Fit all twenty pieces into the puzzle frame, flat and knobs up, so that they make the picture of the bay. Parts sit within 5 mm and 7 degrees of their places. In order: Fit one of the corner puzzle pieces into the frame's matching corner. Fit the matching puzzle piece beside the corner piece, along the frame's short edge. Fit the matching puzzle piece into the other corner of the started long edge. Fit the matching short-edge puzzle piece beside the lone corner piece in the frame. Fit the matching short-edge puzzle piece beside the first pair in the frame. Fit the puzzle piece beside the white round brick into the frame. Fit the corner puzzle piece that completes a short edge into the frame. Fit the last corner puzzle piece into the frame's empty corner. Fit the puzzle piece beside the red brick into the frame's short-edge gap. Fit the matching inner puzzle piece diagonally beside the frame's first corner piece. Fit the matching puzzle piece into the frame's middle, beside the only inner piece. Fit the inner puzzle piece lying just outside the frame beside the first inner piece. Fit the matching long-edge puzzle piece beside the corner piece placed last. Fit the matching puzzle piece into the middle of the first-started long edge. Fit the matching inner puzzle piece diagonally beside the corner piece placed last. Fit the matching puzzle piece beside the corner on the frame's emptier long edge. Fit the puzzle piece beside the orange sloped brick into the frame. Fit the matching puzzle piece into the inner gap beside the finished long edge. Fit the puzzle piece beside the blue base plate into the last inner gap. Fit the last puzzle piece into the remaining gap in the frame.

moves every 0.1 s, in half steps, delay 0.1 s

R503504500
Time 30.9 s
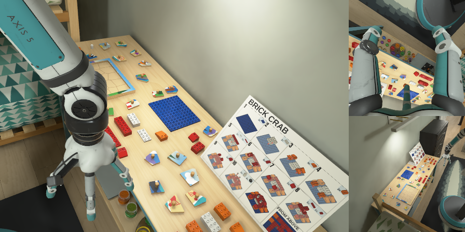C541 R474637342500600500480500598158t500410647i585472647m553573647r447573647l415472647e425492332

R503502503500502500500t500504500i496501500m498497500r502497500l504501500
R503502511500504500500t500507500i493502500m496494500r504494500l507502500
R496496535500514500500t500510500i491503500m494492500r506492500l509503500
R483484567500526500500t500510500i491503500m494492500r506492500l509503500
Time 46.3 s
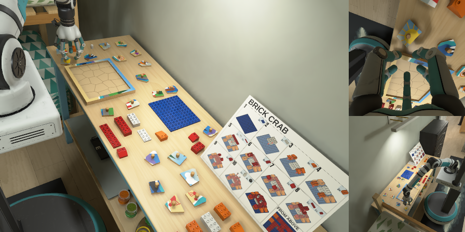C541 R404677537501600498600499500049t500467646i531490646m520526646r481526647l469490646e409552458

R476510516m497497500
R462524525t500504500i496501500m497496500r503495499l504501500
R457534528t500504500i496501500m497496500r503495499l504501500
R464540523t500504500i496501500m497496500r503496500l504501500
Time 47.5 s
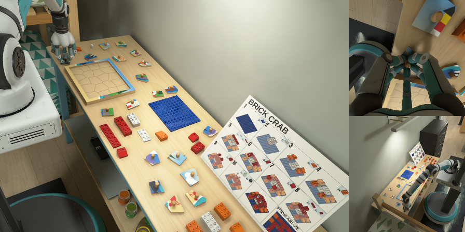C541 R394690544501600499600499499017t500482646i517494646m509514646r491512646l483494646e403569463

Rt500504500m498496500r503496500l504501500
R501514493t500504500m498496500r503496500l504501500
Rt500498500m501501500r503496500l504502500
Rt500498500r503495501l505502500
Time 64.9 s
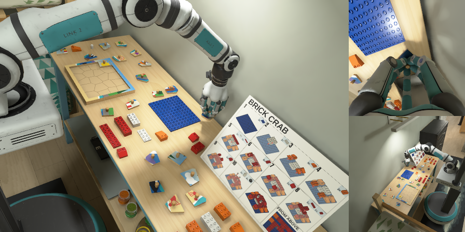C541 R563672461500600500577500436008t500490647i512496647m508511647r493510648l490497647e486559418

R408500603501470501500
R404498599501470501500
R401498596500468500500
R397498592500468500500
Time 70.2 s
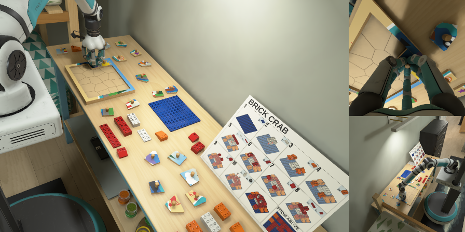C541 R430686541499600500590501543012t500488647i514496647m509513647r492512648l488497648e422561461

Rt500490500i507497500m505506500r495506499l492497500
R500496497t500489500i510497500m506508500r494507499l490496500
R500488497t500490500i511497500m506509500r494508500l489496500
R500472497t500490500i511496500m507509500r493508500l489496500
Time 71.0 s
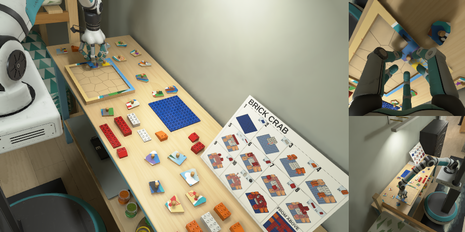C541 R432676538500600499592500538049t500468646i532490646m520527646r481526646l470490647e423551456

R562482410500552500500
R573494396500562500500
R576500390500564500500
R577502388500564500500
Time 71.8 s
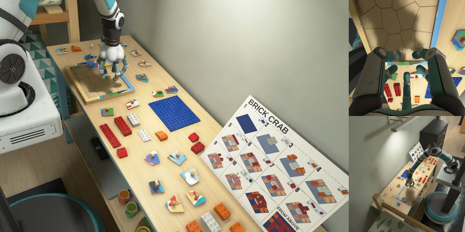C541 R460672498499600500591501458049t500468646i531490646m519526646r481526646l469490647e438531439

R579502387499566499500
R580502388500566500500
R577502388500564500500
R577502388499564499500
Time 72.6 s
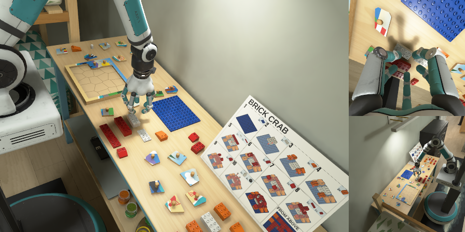C541 R494672449499600501515501401049t500468646i531490646m519526646r481526646l469490647e457523415

R579502390499564499500
R579504390499564499500
R578506394499562499500
R568508407499554499500
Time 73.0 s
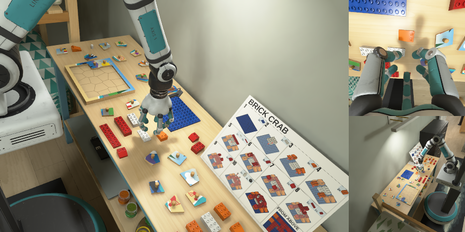C541 R511672426499600501466501406049t500468646i531490646m519526646r481526646l469490647e466523403

R554508424497544500500
R535506453497528500500
R519504477499514499500
R506504491
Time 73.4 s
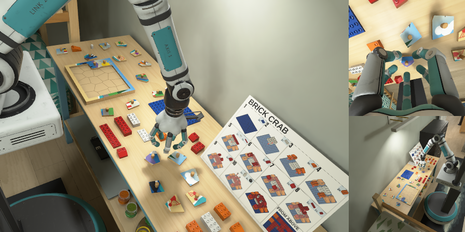C541 R523673409499600500437500422049t500468646i531490646m519526646r481526646l469490647e472526394

hold
hold
hold
hold
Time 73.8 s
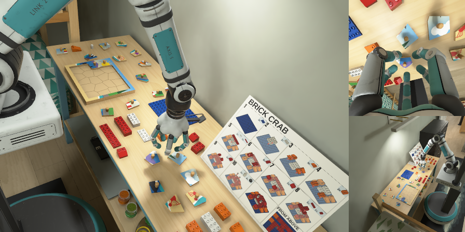C541 R523674408500600500435500424049t500468646i531490646m519526646r481526646l469490647e472526394

hold
R499502501
hold
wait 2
R511506503t500503500i498500500m499498500r502498500l503501500
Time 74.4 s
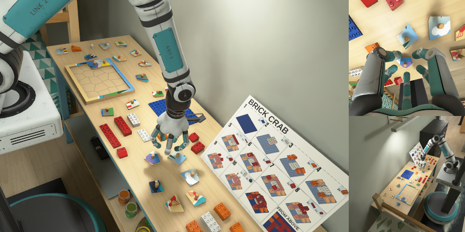C541 R523674409500600500435500424049t500468646i531490646m519526646r481526646l469490647e472526394

R527512507500502500500t500505500i496501500m498497500r503496500l505502500
R541524509500504500500
R545536511500504500500t500505500i496501500m498497500r503496500l505502500
R538542509501504499500t500504500i496501500m498497500r503496500l505501500
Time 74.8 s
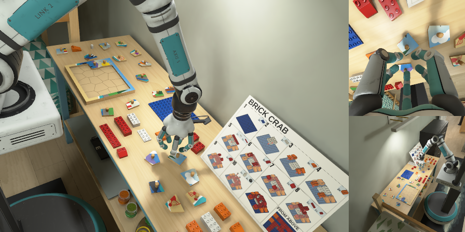C541 R530678410499600500434499425041t500472646i528491646m517524646r483523647l474492647e476530395

R524544507t500504500m498497500r503496500l505501500
R511540503t500504500i496501500m498497500r503496500l505501500
R503534500t500504500i496501500m498497500r503496500l505502500
R499526499t500504500i496502500m498497500r503496500l505502500
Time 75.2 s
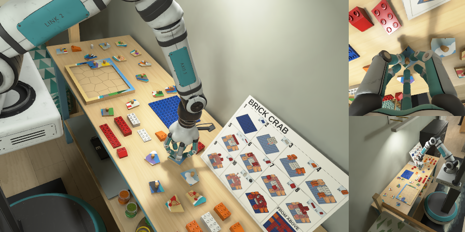C541 R535686412500600500433500426031t500478646i523492646m515520646r487518647l479493647e483538397

R499518499t500505500i496502500m498497500r503496500l505502500
Rt500505500i496502500m497497500r503496499l506502499
R499504499t500505500i496501500m497497500r503496499l506502499
Rt500505500i496501500m497496500r503496500l505502500
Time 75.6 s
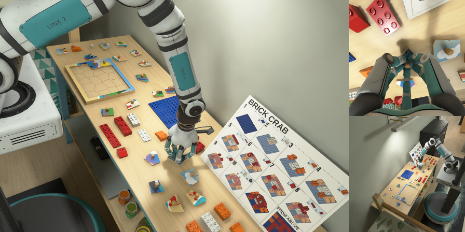C541 R535689412500600500433500426020t500484646i519494646m512517646r490514646l486495647e484541397

Rt500505500i496501500m498496500l505501500
Rt500505500i496501500m498496500r503496500l505501500
Rt500505500i495501500m497496500r503496500l506502500
Rt500501500i495502500m499500500r501499500l507502502
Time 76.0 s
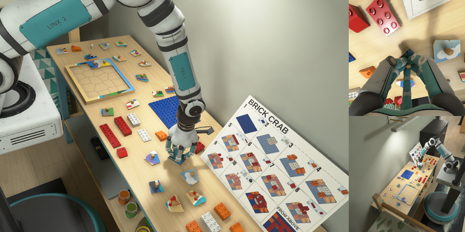C541 R535689412500600500433500426011t500488647i515495647m510513647r493511647l490497648e484541397

Rt500504498i497501498m498497498r503496497l508502499
R499500499t500508495i492503494m494492494r506491493l511503491
R499486499t500512493i486505490m491487491r509486490l516504486
R499466501t500512493i485505491m490487491r509486490l516505486
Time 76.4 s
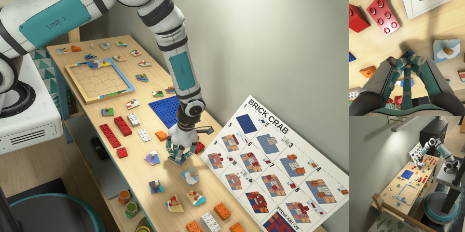C541 R535688412500600500433500426009t500490647i513496646m509512646r494510646l491498648e484540397

R496446504500498500500
R489434511500494500500m491488492l516504490
R469438532500486500500l515504490
R453454554500478500500
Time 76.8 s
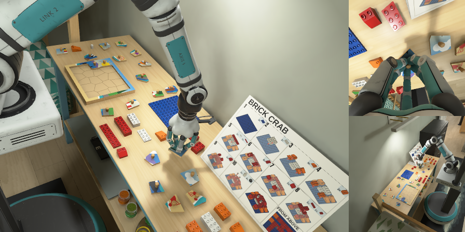C541 R533677414500600500435501424008t500490647i513496646m508512646r494510646l491498648e479533397

R435476576499468501500
R424492590499460501500
R417498595501458501500
R417498595501458501500
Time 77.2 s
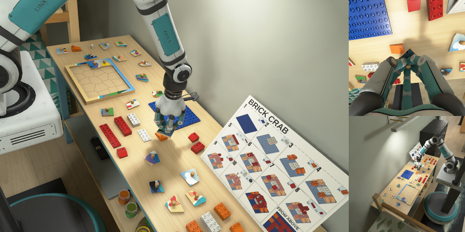C541 R519672431500600499457499410008t500490647i513496646m508512646r494510646l491498647e469527404

R417498595501458501500
R417498597501458501500t500511493m492487491l514504491
R418498596503460500500
R418498596503460500500
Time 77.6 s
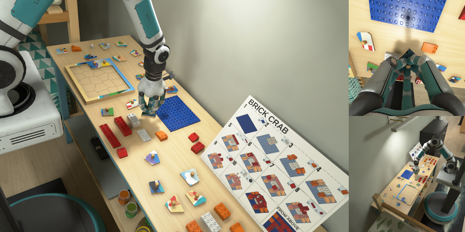C541 R501671453500600499487499401008t500490646i513496646m508512646r494510646l491498647e460525415

R418498596501458501500
R418498596501458501500
R418498593501458501500
R421496590501460501500i486506491r508486490l513503492
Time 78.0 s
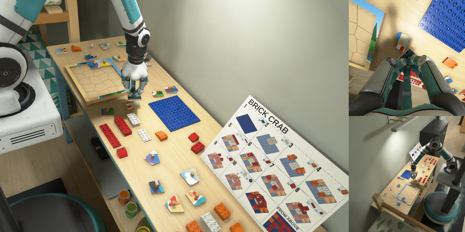C541 R483670474500600500518500402008t500490646i513496646m508512646r494510646l491498647e450525426

R432498579501466501500
R444498563501472501500
R465500539501482501500
R482500519501492501500
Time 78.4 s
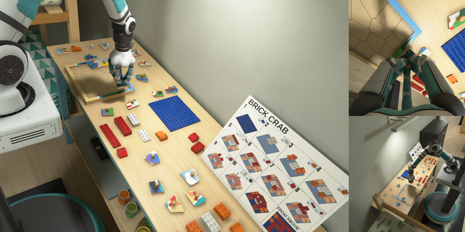C541 R469670490500600500542500409008t500490646i513496646m508512646r493509646l491498648e442528434

hold
hold
Rt500512493l512503493
hold
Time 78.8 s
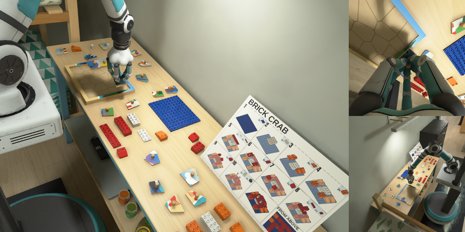C541 R468670492499600500543500410008t500490646i513496646m508512646r493509646l491498648e441528435

R499500499501498499500
hold
R500504506
R500510517
R502520533497498500500
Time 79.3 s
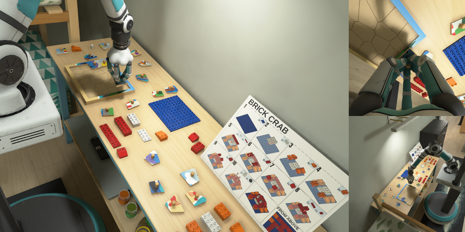C541 R468670492500600501544500410008t500490646i513496646m508512646r493509646l491497648e441529435

R502532547496498499500
R502540549497498497500
R499544541499498499500
R499542524500498500500
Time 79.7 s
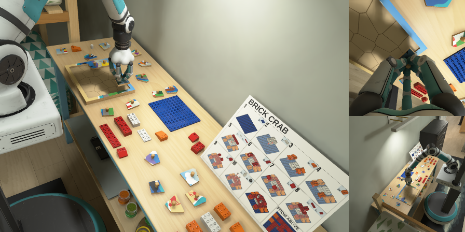C541 R469676502501600498545498411008t500490646i513496646m508512646r493509646l491497648e442537442

R500536508
R500528500
R500522497
R500516497
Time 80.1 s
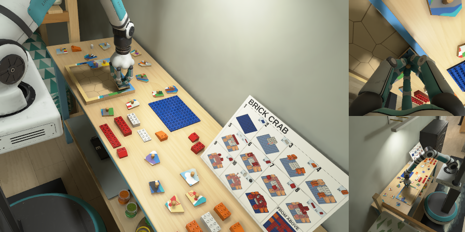C541 R469684505501600497546497411008t500490646i513496646m508512646r493509646l491497648e443544447

R503510497
R506506497
R506504497
R503502497
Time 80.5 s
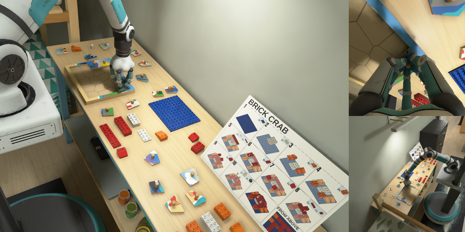C541 R469686505501600498546498411008t500490646i513496646m508512646r493509646l491497648e444545448

hold
Rt499513492i486507490m492487491
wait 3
R500500497t499510494i489505493m494490493r507489492l509503494
R500498497t500503498i496502498m498496498r502496498l503501498
Rt500499500i501500500m500501500r499500500l499500500
hold
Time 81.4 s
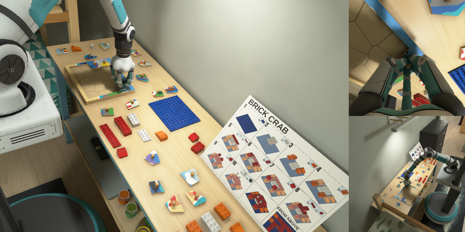C541 R470686505501600498546498411010t500489647i513496646m509512646r493510647l490497648e444545448

Rm501500500r500501500
Rt500500499i501500499m501500499r500501499l500500499
Rt500497499i503499499m502502499r499502499l498499499
Rt500492500i507498500m504506500r496505500l493497499
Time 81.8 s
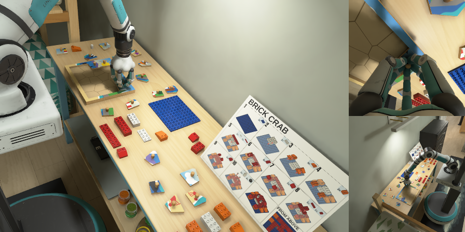C541 R470686505501600498546498411013t500488646i515495646m510514646r492512646l488497648e444545448

R500496497t500490501i510497501m506508501r494507501l489496500
R500490497t500489501i511496501m507510501r493509501l487495500
R500472497t500489500i512496501m507510501r493509500l488496500
R504456499500498500500t500491500r495507500l491497500
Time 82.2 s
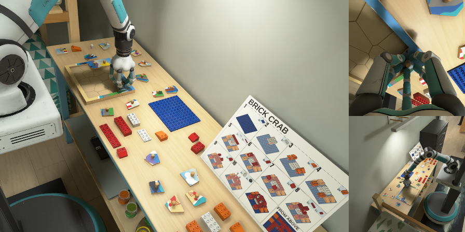C541 R470685505501600498546498411031t500478647i523492646m515521646r487518647l479494647e444545447

R520446503500486500500i504499500m503503500
R538448506500472500500m501500500
R571464510501454501500i499501500m499499500
R599484510501436501500m499498500
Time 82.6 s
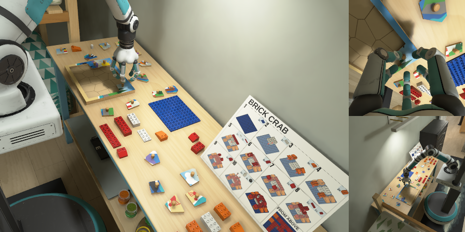C541 R474675506501600498555498416048t500469647i531490646m520527647r482525647l471491647e444539443

R613496504501426501500i499500500
R617500494500420500500
R619502481501418499500
R616504473503420500500
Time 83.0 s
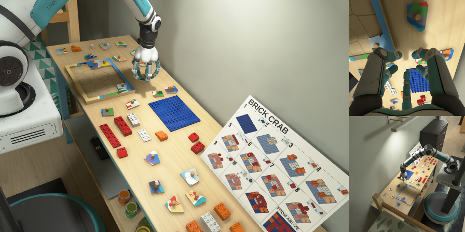C541 R497672507500600499589499455047t500469647i530490646m519525647r482525647l470491647e455545442

R601506467501428501500
R582508468500440500500
R551506477500460500500
R525504488500480500500
